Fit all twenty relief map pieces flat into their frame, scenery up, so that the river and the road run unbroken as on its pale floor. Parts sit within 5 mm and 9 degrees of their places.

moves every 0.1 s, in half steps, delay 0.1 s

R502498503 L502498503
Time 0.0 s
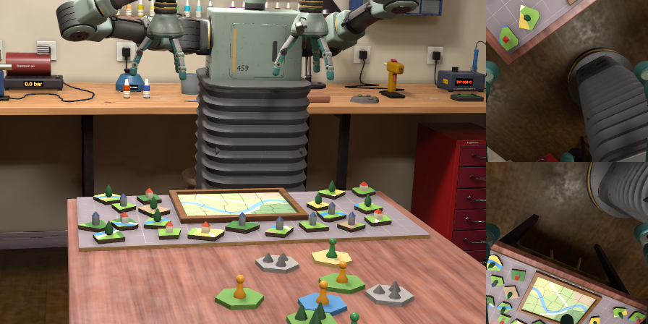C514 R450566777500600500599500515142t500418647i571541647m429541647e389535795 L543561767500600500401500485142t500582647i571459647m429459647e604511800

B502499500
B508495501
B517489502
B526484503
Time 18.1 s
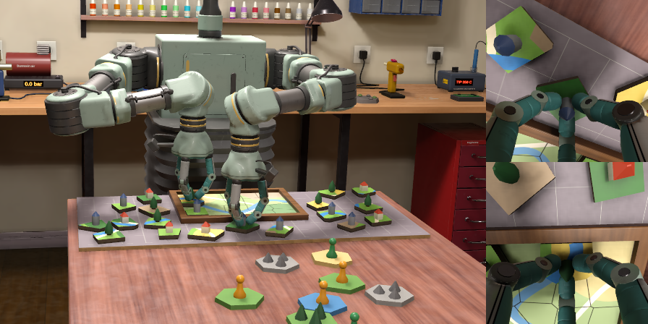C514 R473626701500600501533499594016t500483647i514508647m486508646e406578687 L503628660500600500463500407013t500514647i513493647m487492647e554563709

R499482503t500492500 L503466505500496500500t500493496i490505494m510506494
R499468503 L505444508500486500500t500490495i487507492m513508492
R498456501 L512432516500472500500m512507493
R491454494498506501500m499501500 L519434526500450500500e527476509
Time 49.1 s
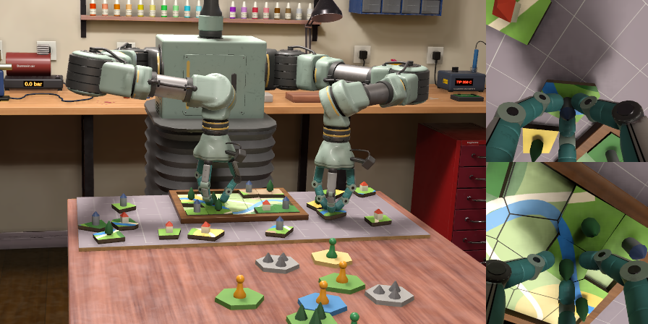C514 R486625693499600501402500481033t500475646i521512646m479512646e418555685 L553625687500600500479500402010t500513646i511494646m488493646e601561738

R489454483500488500500 L456434535500504500500
R481462462500478500500 L440446547500506500500t500491496i489507494m511506494
R469474435500460500500 L430466553500506500500
R459486412500446500500 L427484557500506500500i488507493
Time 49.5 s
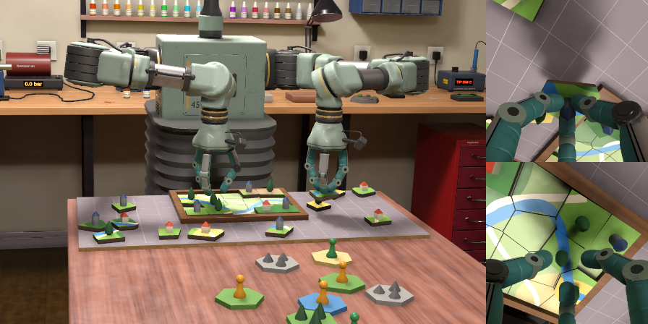C514 R484618688499600501405500470035t500474646i522513646m478513646e415549686 L545614694500600499476499403010t500513646i510494646m488493646e600556737

R451494391499434498500 L425494558500506500500
R447498380499428498500 L425498558500506500500
R445498374499424498500 L425498558501506502500m512507493
R443498375500422500500 L427500557501506502500
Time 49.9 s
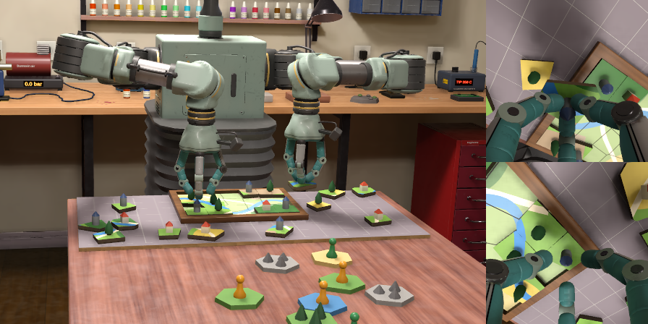C514 R477617671500600501420500440035t500474646i522513646m478513646e409547687 L534614702500600499474499404010t500513646i510494646m488493646e596557733

R447500380499426498500 L434508553501506502500
R451502394497432499500 L444520547500506500500
R462508416497446499500 L460536534
R472514440498460501500 L473546521
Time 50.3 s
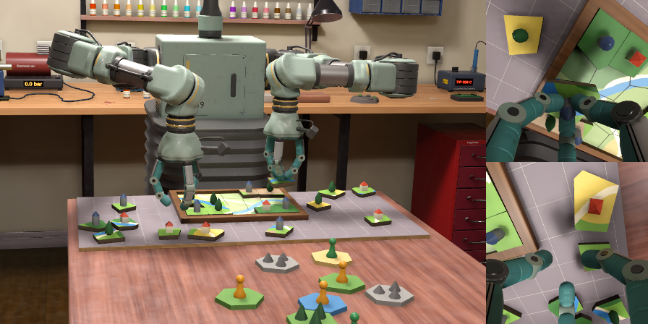C514 R468618652500600501451501413035t500474646i522513646m478513646e408547687 L524616710500600499470499405010t500513646i510494646m488493646e591560728

R486512466 L487538510
L494522506
L499506503
R499498503
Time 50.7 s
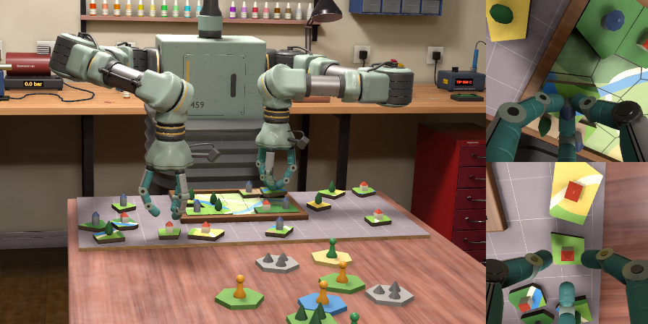C514 R465620645500600501463501407035t500474646i522513646m478513646e410548687 L521622712500600500470500405010t500513646i510494646m488493646e590563727

hold
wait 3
L501498502
R502498503 L504498502
hold
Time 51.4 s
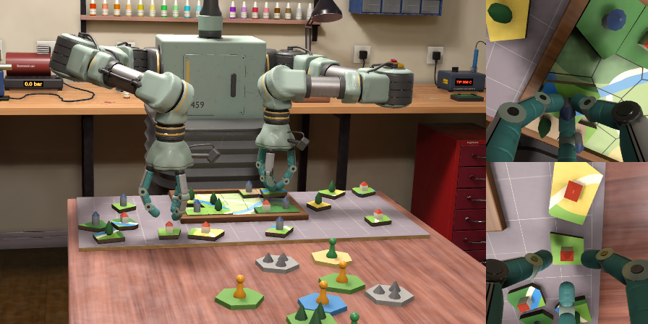C514 R465620645500600500463500407035t500474646i522513646m478513646e409548687 L521622712500600500470500405010t500513646i510494646m488493646e590563727

R502498503500498500500 L501496502
R499496503
hold
hold
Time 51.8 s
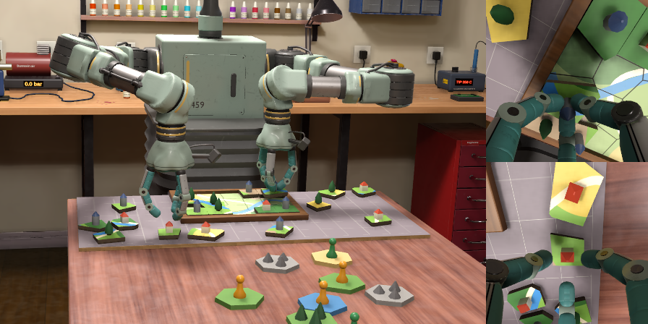C514 R465620646500600500464500407035t500474646i522513646m478513646e410548687 L522622712500600500470500405010t500513646i510494646m488493646e590563727

R499512503t500501500i499499500m501499500 L497500499499502498500
R500526500499500498500t500505499i494497498m506497498 L496502498499504498500
R498536501t500501500i499499500m501500500 L496508498
R498532501t500505498i494497498m506497498 L498514501500504500500
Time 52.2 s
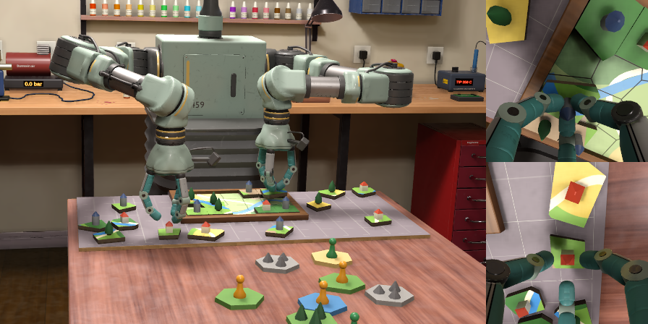C514 R465624645500600500464500407029t500477646i519511646m481511646e409550686 L521623711500600499468499405010t500513646i510494646m488493646e589563727

R499522503t500501500i500500501m500500501 L500518504
R499514503t500503499i497498499m503498499 L503518508t500490495i489508493
R501506502t500506498i493496497m507496497
Rt500499500i499500500m501500500
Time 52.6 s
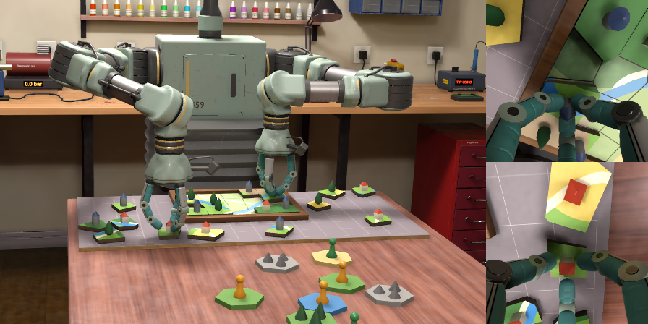C514 R465627645500600500464500407021t500481645i516509645m484509645e409552686 L521626712500600500467500405010t500513646i510494646m488493646e590565727

Rt500497502i504502502m497502502
Ri506503503
hold
Ri501501500
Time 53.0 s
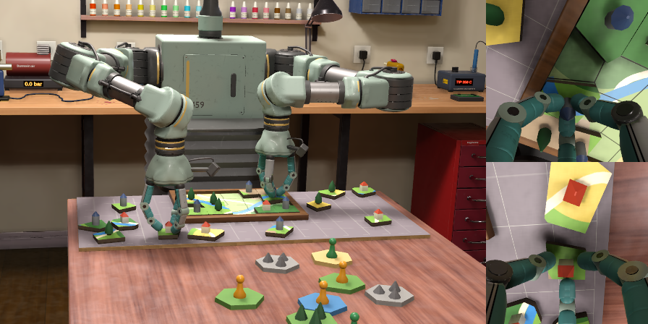C514 R465627645500600500464500407028t500478647i520511647m481511646e409552686 L521626712500600499467499405010t500513646i510494646m488493646e590566727

R499498503t500505500i495497500m504498500 Lt500495498i494504497m506504497
Ri495497500 Lt500501500i499500500m501500500
R499500503t500505500m504497500 Lt500502500i501499500m499499500
Rt500505500i495497500m504497500 Lt500502500i502499500m498499500
Rt500505500m504497500 Lt500503500i503498500m497498500
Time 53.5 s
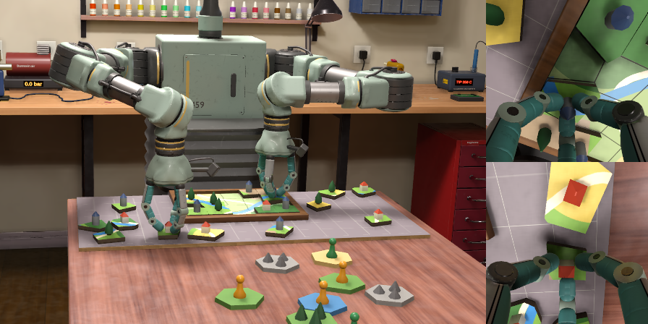C514 R465628645500600500464500407017t500483647i515509647m486508647e409553686 L521626712500600499467499405014t500516646i512493647m487492646e590566727

Rt500504498i494497497m505497498 Lt500507500i508495500m493496500
R499490503498502501500t500507496i490494494m508495495 L500494500t500509500i509495500m492496500
R499476503t500508495i489493493m510494494 L500486500i508496500m494496500
R503456512500506500500t500506497i492494495m508496496 L501474502t500504500
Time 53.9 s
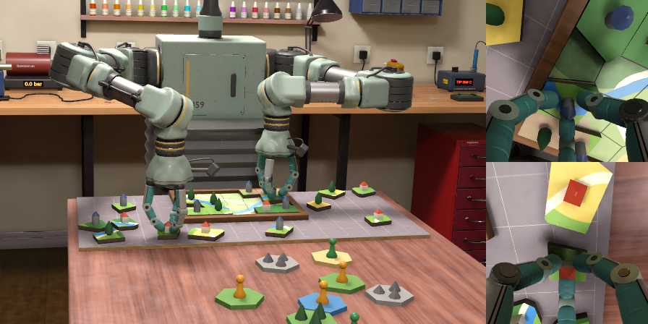C514 R465627645500600500463500407013t500485646i513508646m487507646e409552686 L521626712500600499467500405029t500523646i519489646m480489646e590565727

R509436525500512500500t500506497m508497496 L500460504
R519430549500526500500 L507456507500510500500i501499500m499500500
R529438574500540500500 L515458512500524500500
R538458599500554500500 L528468518500544500500
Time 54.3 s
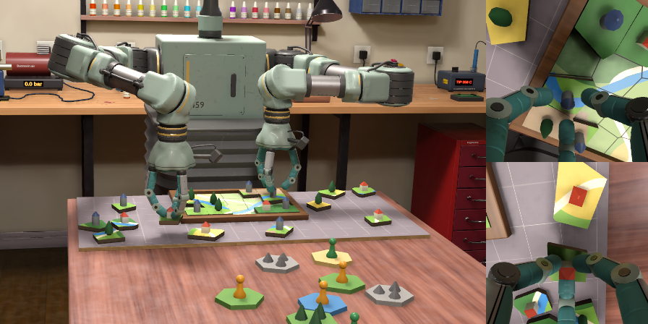C514 R467618650500600500455500411013t500485646i513508646m488507646e408545687 L522620712500600499465499406035t500526646i522487647m478487646e591561728

R547476617500566500500 L542480526500566500500
R551490631500574500500 L553490533502584499500
R555494638502578499500t500507497i491494495m508496496e519516493 L562496539502596499500
R553496639502578499500t500508496i489493494m509495495 L566498541500602500500
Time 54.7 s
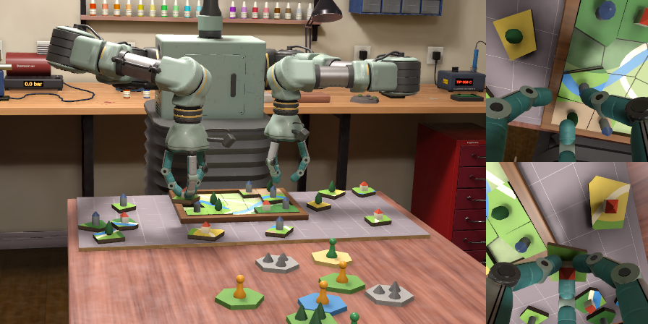C514 R476614672500600499422499438013t500485646i513508646m488507646e409544688 L530617717500600500427500431035t500526646i523487647m478487646e598555735

R553498639502578499500t500509496i488492493m511494494 L567498543500604500500
R553498639502580499500m511494493 L566498541500606500500
R555498638500580500500i487492493 L566498541500606500500
R553498634502578499500m511494494 L568498540500608500500
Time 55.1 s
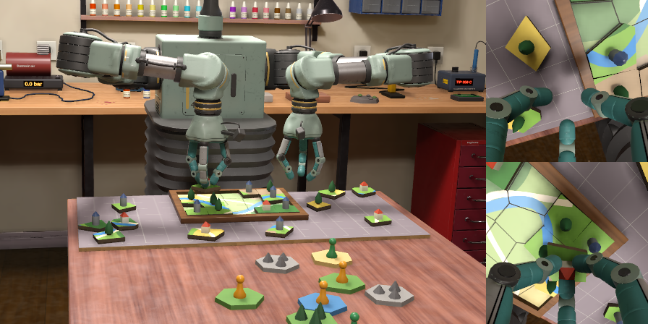C514 R486614695500600500402500478013t500485646i513507646m488507645e417547686 L542617724500600500401500485035t500526646i523487647m478487646e608552748

R550498629500574500500 L568498540502608499500
R543504615502566499500 L565498540501604497500
R536514595502556499500 L559500538499596498500
R526530571502542499500 L549504533500582500500
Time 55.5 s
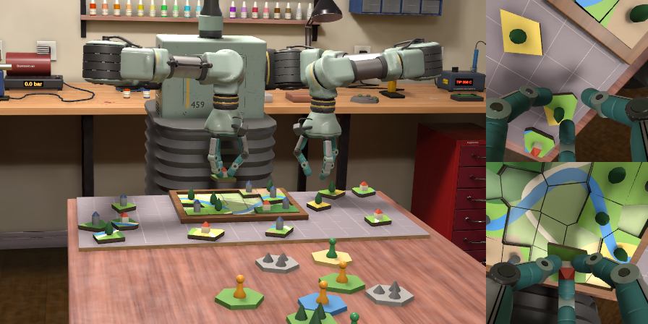C514 R494615714500600500401500517013t500485646i513507646m488506645e431552685 L553617730500600500410500543035t500526646i523487647m478487646e615550762

R515544547500528500500t500506497i492494495m507497496 L536510524500564500500
R507546526m507497497 L524512516502542499500
R500530512502506499500 L511508510502522499500
R499512506
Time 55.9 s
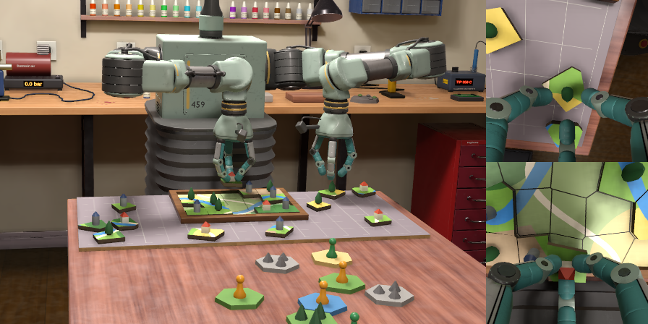C514 R496621720500600500404500529013t500485646i513507646m487507646e437558685 L559619733500600500426500567035t500526646i523487647m478487646e618551769

hold
R498498501 L498498501
L498498501
hold
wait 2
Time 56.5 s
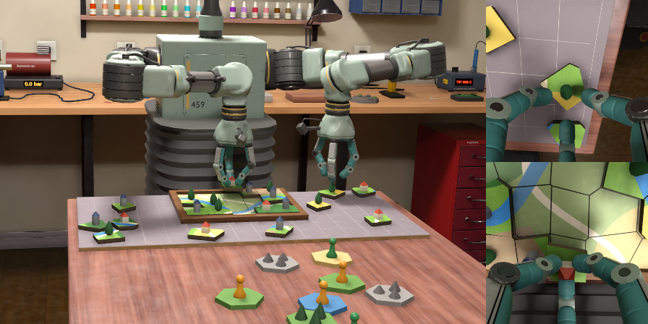C514 R497622720500600500404500529013t500485646i513507646m487507646e436559684 L559620733500600501427499568035t500526646i523487647m478487646e618551769

R496498500 L496496500
hold
hold
R497498499 L497498502
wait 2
R499498498497498499500 L498512501497502499500t500496500i496502500m503501500
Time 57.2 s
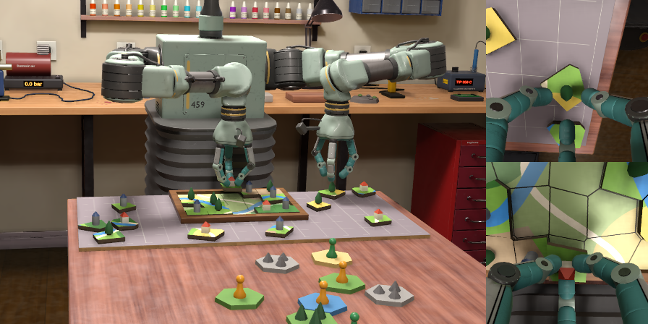C514 R496623720500600500404500529013t500485646i513507646m487507646e436559684 L559620733500600501427499568035t500526646i523487647m478487646e618551769

R500502496497496499500 L498528501m503502500
R500508496 L498536501t500496500i496502500m503502500
R499516498 L497532499t500497499i496502498m504502499
R499520503 L497524499t500499500i499501500m501501500
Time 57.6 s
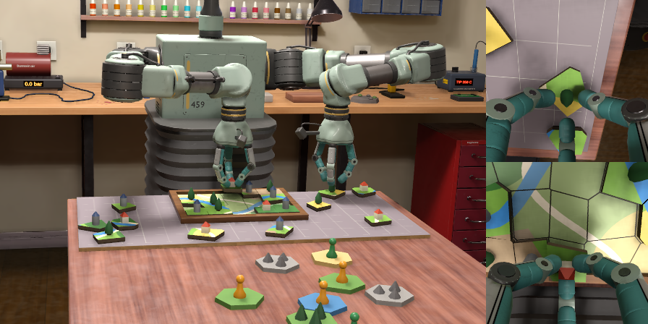C514 R496623719500600499404501527013t500485646i513507646m487507646e436559684 L559624733500600500428500569027t500521646i519489646m481489646e618554768

R499518506 L498516501t500498499i496502499m503502499
R499512506 Lt500501501i501499501m499499501
Li501499501m500499501
L497498502t500501501i502499501m499499501
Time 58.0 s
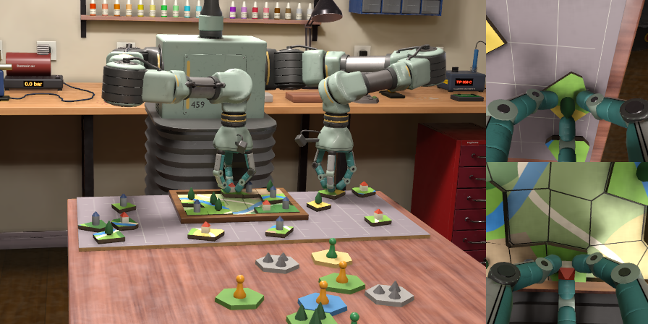C514 R497627720500600499404501527013t500485646i513507646m487507646e437561684 L559627733500600499428500569024t500521646i517490646m482490646e618555768

hold
hold
hold
Rt500503499i496496498m504498498 L498498501t500495500i496503500m504503500
R498496501t500501500i500500501m501500500
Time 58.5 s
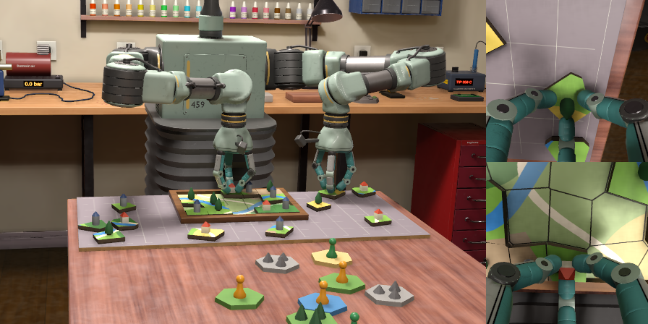C514 R497627720500600499404501527013t500485646i513507646m487507646e437561684 L558627733500600499428500569024t500520647i518490647m482490647e618555768

Rt500498500i501501500m499501500 L498500501t500494500i495503500m505503500
Rt500497500i502501500m497501500 Lt500494500i495503500m505503500
Rt500496499i503502499m497502499 Lt500499499i499501499m501501499
Rt500492500i507504500m493504500 L498494501t500496498i495503497m505503497
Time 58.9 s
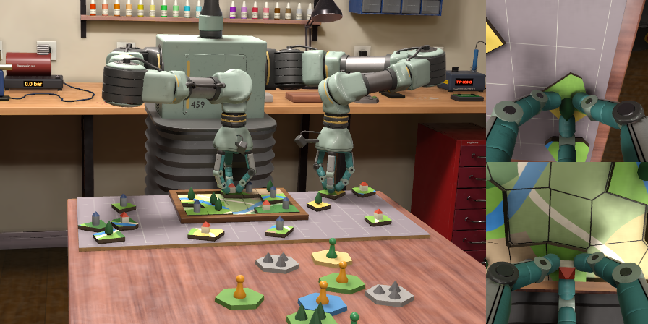C514 R497626720500600499404501527018t500482646i515509646m486508646e437561684 L558628733500600499428500569013t500514647i513493647m487492647e618555767

R498492501i507504500m493504501 L498482501t500493496i491505495m510505495
R498482501m494504501 L496466500500496500500t500490495i488506493m512507493
R497466502 L483446496500486500500i489506494
R493454500498498501500t500499500 L470434490500472500500m511507494
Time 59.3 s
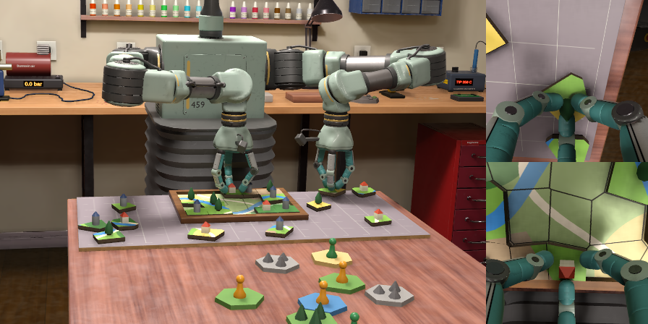C514 R497625720500600499404501527033t500475646i522512646m479512646e436560684 L558625733500600499427500568011t500513646i512494646m488493646e618553768

R480454487498492501500 L449436482500450500500
R465460470500486500500 L429448473500430500500
R444474448500476500500 L408468465500410500500
R423486430500468500500 L395482459500398500500
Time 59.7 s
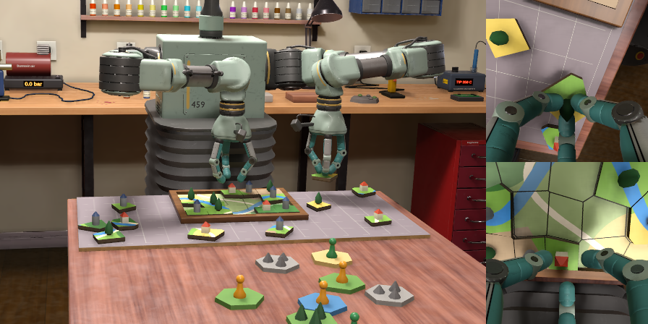C514 R493618717500600499403500522035t500474646i522513646m478513646e430554684 L550615730500600499410500544011t500513646i512494646m488493646e612549756

R405494411500460500500 L386492458500390500500t500490495i488507493m512508493
R394498401500454500500 L385496459500386500500
R385498395501452502500 L385498459500384500500
R384498393501450502500 L386498460500384500500i488506494
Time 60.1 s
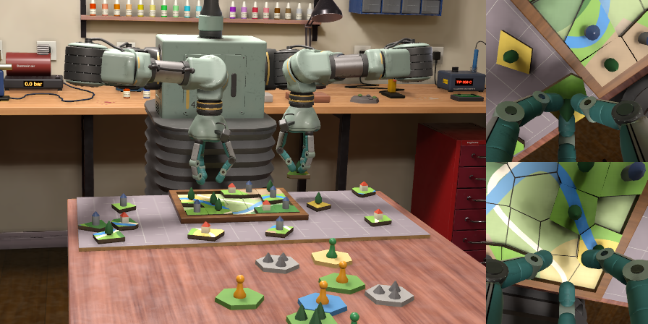C514 R475617700500600499400500496035t500474646i522513646m478513646e407550687 L529614722501600500403501475011t500513646i512494646m488493646e597551735

R383496391500448500500 L386498458498384501500
R383496391500448500500 L386498458498384501500
R383496391500448500500 L386498458498384501500
R384498393498448501500 L388498459498384501500
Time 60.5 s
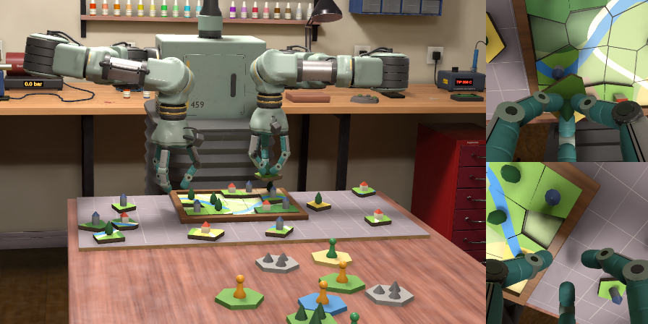C514 R458617684501600500404501471035t500474646i522513646m478513646e387547694 L513614715501600500433501425010t500513646i511494646m488493646e579557720

R386498392498448501500 L393498461498388501500
R387498394498448501500 L400500464500396500500
R397498402498452501500 L415508470500412500500
R409502415498458501500 L433520476500430500500
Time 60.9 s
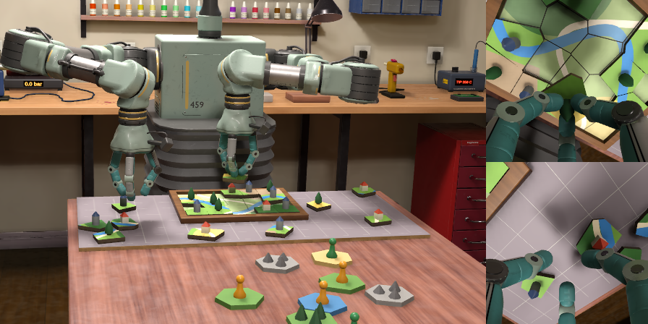C514 R436618663501600500419501442035t500474646i522513646m478513646e377547700 L493614708501600501496501400010t500513646i511494646m488493646e562562711

R429506436498468501500 L457538484498452501500
R450512453498476501500 L475548490498470501500
R472510475 L489540497498484501500
hold
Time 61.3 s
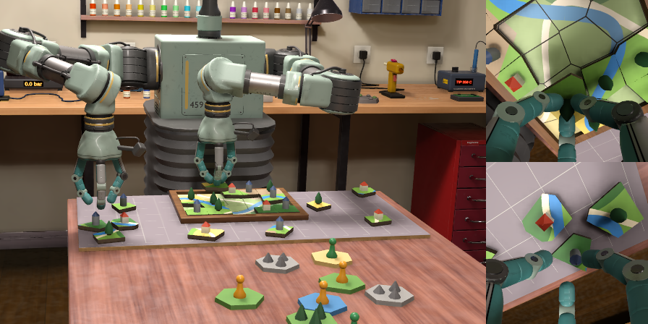C514 R427619654501600500428501430035t500474646i522513646m478513646e375548701 L487621705501600501518501402010t500513646i511494646m488493646e556568710

hold
hold
hold
hold
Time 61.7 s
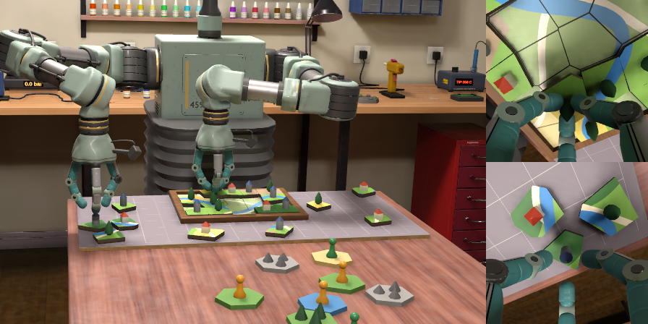C514 R426620653500600500429500429035t500474646i522513646m478513646e375548701 L486622705500600500520500402010t500513646i511494646m488493646e556569710

hold
R505496504 L504498502
hold
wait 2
L502496503
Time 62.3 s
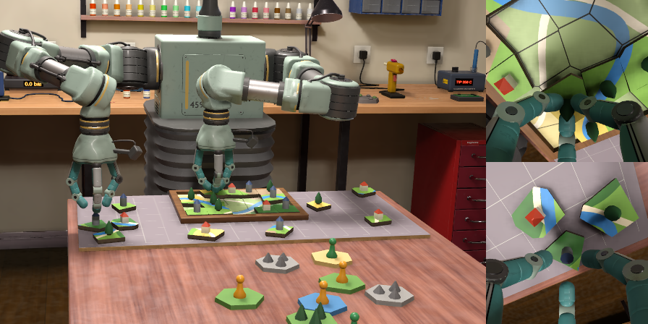C514 R426620654500600500429500429035t500474646i522513646m478513646e375548701 L487623705500600500520500402010t500513646i511494646m488493646e556569710

Li489507494m512509493
hold
R501502502t500504500i496498500m504498500 L502498503
R501516502 L505500504
R501528502501498502500t500502500i499499500m501499500 L505504504498498501500
R501534502t500503499i496497498m505497498 L505510504
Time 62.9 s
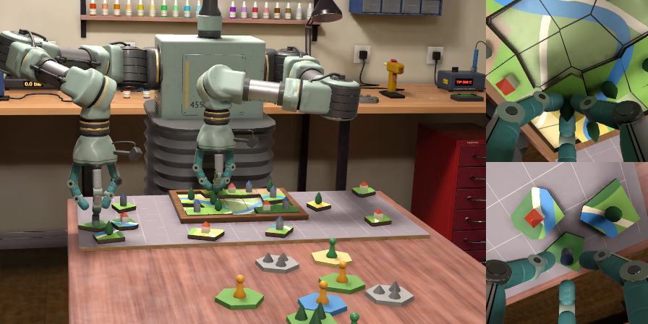C514 R426623654500600500430500429029t500478646i519511646m480511646e375549701 L487623706500600500520500402010t500513646i511494646m488493646e557569710

R501528502t500501500i499499500m501499500 L502516503
R501520502t500502499i497498499m503498499 L502518499
R501512502t500505498i493496497m507496497 L499516498
Rt500500501i500501501m499500501
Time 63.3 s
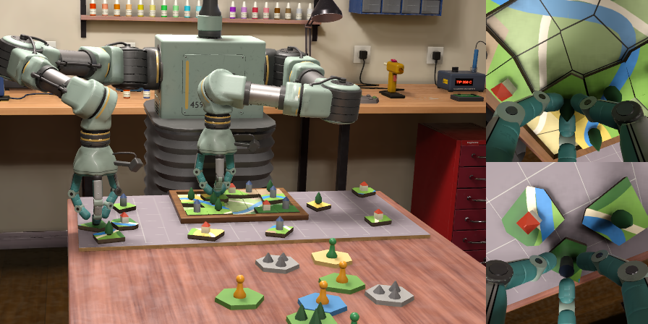C514 R426627653500600500430500429021t500480645i516509645m484509645e376551700 L487626705500600500521500402010t500513646i511494646m488493646e557571710

Rt500501500i499500500m501499500
Rt500497502i504502502m496502502
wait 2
R502498503t500505500i497498501m504498501 Lt500494497i493504496m507506496
Rm504498500 L501496502t500499500i499501500m501501500
